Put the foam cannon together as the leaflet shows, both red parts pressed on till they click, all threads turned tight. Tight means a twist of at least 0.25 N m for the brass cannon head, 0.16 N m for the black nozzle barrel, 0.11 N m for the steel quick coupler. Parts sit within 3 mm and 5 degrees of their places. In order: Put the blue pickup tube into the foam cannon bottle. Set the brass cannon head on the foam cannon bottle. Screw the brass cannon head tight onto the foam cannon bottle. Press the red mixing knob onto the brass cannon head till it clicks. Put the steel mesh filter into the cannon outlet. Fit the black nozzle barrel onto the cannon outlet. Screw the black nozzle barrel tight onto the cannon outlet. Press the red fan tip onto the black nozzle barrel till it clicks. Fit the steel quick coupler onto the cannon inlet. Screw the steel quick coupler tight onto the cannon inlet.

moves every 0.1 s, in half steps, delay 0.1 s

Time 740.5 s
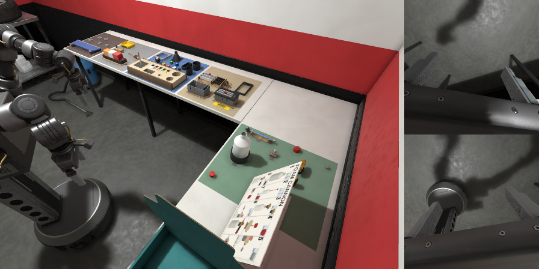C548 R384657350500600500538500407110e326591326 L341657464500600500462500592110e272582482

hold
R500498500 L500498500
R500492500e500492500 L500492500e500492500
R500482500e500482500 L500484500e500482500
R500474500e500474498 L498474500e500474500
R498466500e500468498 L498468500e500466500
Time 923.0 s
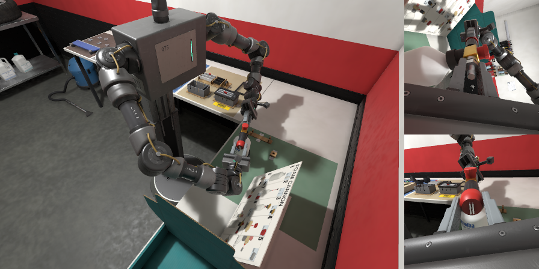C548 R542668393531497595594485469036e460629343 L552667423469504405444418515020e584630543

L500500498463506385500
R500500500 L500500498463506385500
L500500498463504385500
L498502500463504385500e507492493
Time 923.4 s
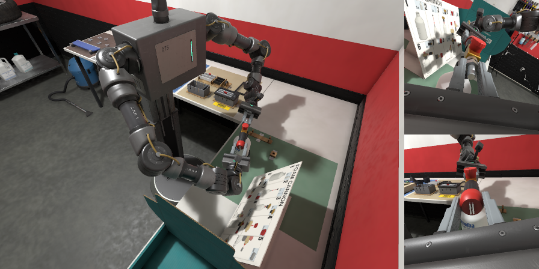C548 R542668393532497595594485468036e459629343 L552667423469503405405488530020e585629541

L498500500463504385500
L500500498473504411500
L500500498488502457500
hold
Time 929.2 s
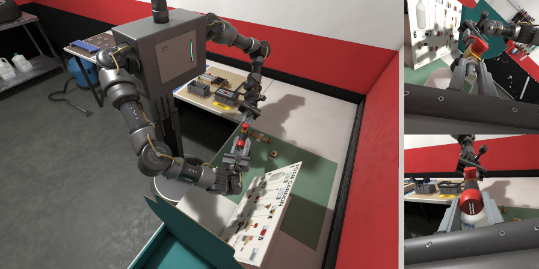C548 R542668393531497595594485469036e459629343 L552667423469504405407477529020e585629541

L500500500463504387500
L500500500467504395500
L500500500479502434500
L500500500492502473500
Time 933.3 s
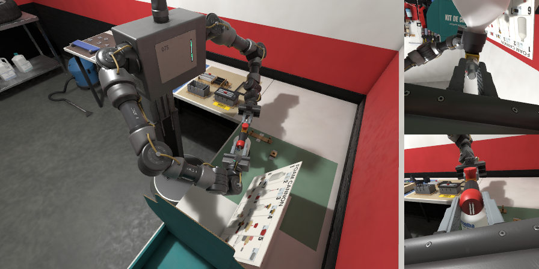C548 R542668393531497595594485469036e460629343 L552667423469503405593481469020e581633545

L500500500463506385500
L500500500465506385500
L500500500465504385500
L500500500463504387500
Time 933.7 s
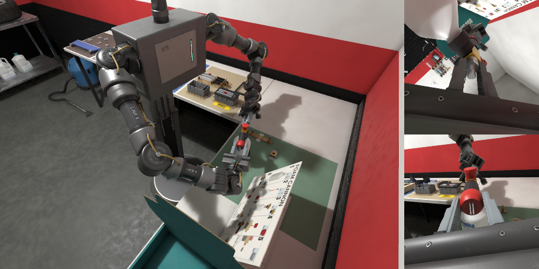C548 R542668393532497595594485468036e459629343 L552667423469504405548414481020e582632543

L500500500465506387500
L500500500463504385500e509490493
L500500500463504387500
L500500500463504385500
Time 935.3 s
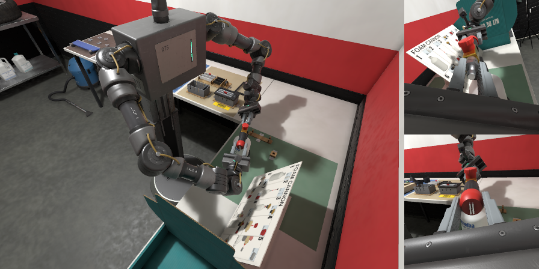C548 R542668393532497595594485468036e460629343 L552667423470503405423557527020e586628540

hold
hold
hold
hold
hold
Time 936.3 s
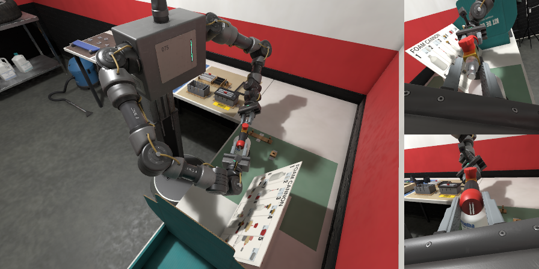C548 R542668393531497595594485469036e460629343 L552667423469504405419552528031e586628540

L500500500537494613500
L500500500537496615500
L500500500537496613500
L500500500537496613500
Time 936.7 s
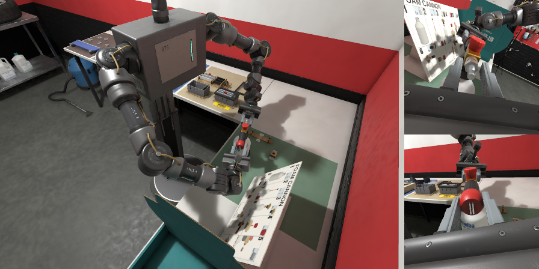C548 R542668393531497595594485469036e460629343 L552667423469504405410467528031e585629541

L500500500537494615500e496504504
L500500500537494615500
L500500500537496615500
L498502500536496617500
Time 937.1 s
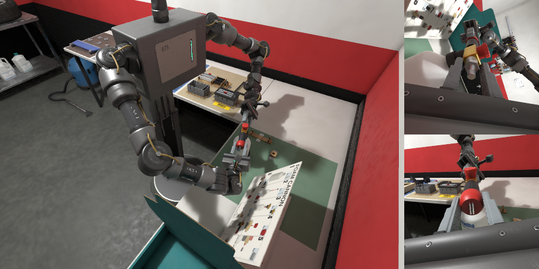C548 R542668393531497595594485469036e460629343 L552667423469504405453413512031e584630542

L498500500537496615500
L498500500537496615500e498504504
L500498500537496613500
L500500500537496615500
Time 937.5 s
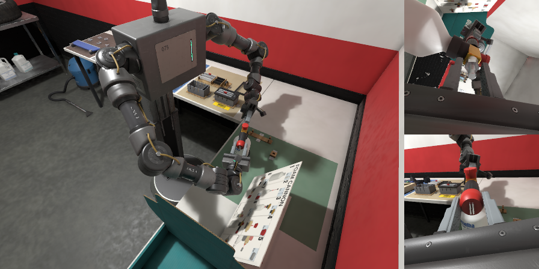C548 R542668393531497595594485469036e460629343 L552667423469504405530406487031e582632543

L500500500537496613500
L498500500539496616500
L500498500537496615500
L498500500537496615500e496504504
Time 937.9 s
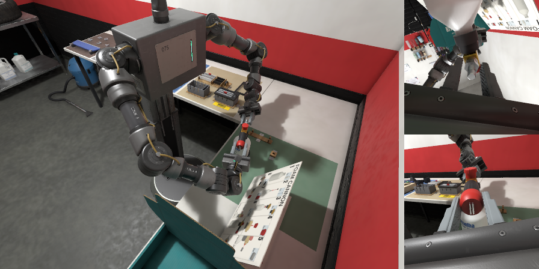C548 R542668393531497595594485469036e460629343 L552667423469504405591471469031e581633545

L500500500537496613484
L500500500529496587500
L500500500514498545500
L498500500
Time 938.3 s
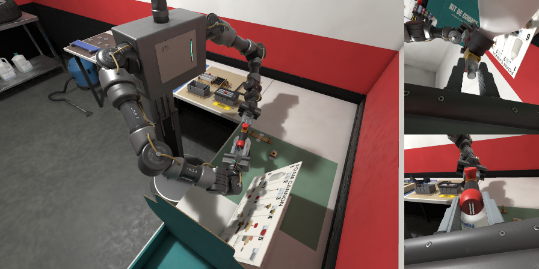C548 R542668393531497595594485469036e460629343 L552667423469504405587541473020e580634545

hold
L498500500492500473500
L498500500479502434500
L500500500470504403500
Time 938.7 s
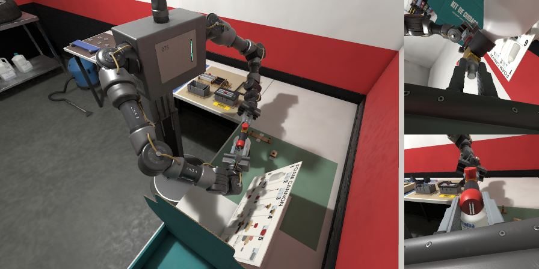C548 R542668393531497595594485469036e460629343 L552667423469503405589537473020e580634545

L500500500467506393500e511490491
L500500500465506391500
L500500498467504393500
L500500500467504393500
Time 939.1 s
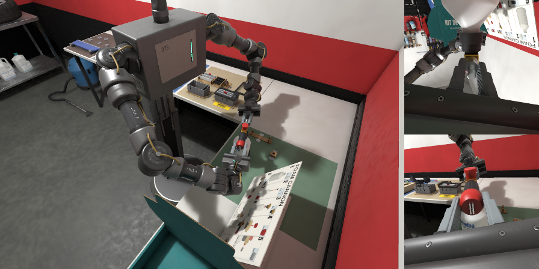C548 R542668393531497595594485469036e460629343 L552667423469504405589465470020e581633544

L498500500465504393500
L500500500465506391500e509492493
L500500498467506393500
L500500498467504393500
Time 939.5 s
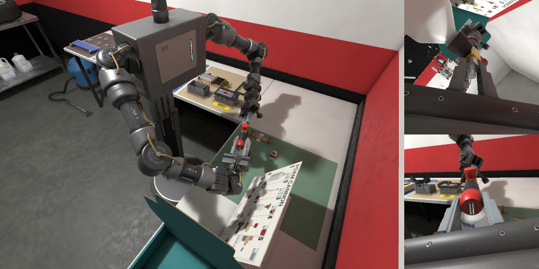C548 R542668393531497595594485469036e459629343 L552667423469504405530405487020e583631543

L498500500467504393500
L498500500467504395500e509490493
L500500500467504393500
L500500500467504391500
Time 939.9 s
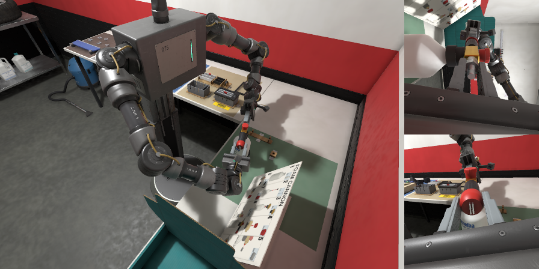C548 R542668393531497595594485469036e460629343 L552667423469503405458410510020e584630542

L500500500467504393500
L500500500475504418500
L500500498486502455500
L502500498
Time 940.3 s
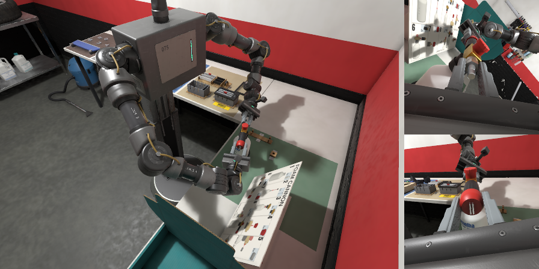C548 R542668393531497595594485469036e460629343 L552667423469504405416451525022e584630541

hold
hold
R500500500500500500516 L500500500500500498512
hold
hold
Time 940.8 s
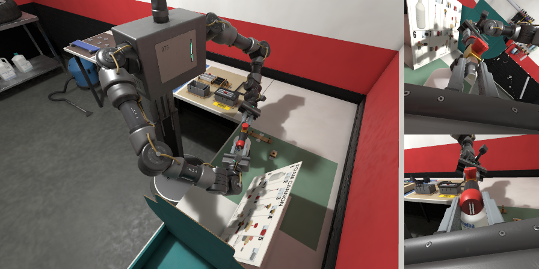C548 R542668393531497595594485469036e460629343 L552667423469504405414457526022e585629541

hold
hold
R499498494 L501500506
R495500486 L505500514
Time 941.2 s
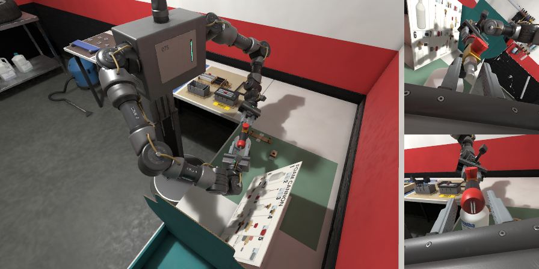C548 R542668393531497595594485469052e460629343 L552667422469504405413458526034e585629541

R490500471 L509498531
R484502455 L514496549
R481502442 L519496562
R479502440 L521498566
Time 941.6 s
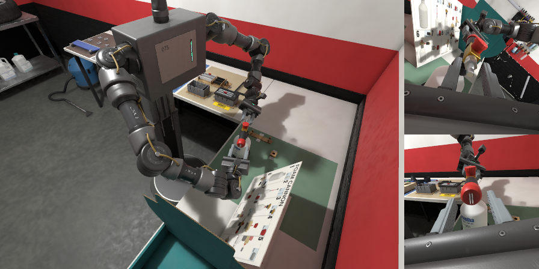C548 R540668387531497595594485469052e459628342 L554667428469504405413458526034e584627546

R484500451 L517498556
R489500465 L513498539
R494500479 L506500521
hold
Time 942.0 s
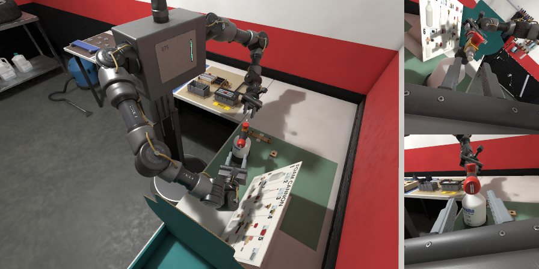C548 R537668377531497595594485469052e459626341 L558666440469504405413458526034e583620555

hold
hold
hold
hold
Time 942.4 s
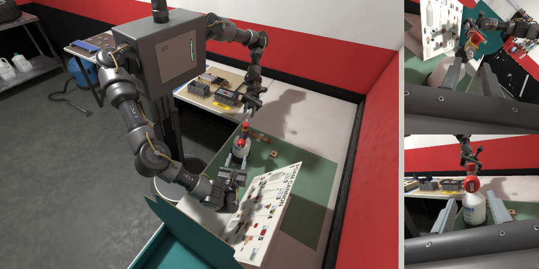C548 R537668376531497595594485469052e459626341 L558666440469504405413458526034e583620555

hold
hold
hold
hold
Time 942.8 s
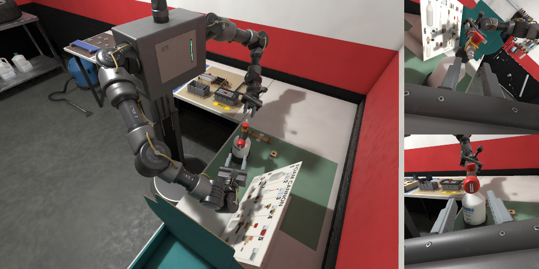C548 R537668376531497595594485469052e459626341 L558666440469504405413458526034e583620555

hold
hold
hold
hold
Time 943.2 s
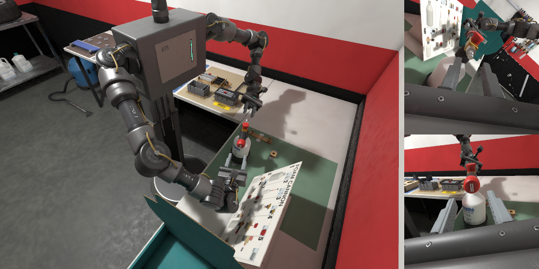C548 R537668376531497595594485469052e459626341 L558666440469504405413458526034e583620555

hold
hold
hold
hold
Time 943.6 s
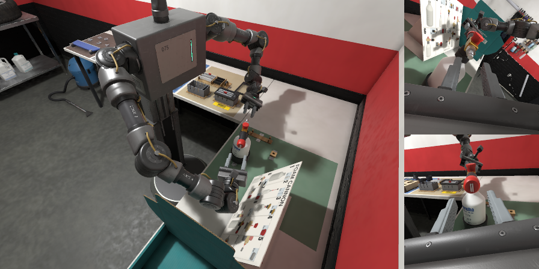C548 R537668376531497595594485469052e459626341 L558666440469504405413458526034e583620555

hold
hold
hold
hold
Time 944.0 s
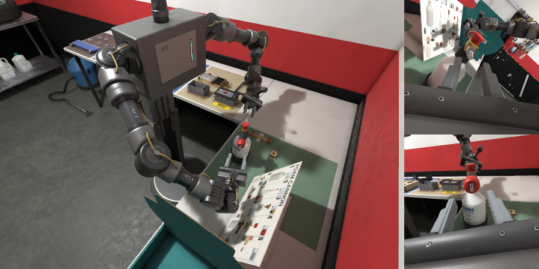C548 R537668376531497595594485469052e459626341 L558666440469504405413458526034e583620555

done
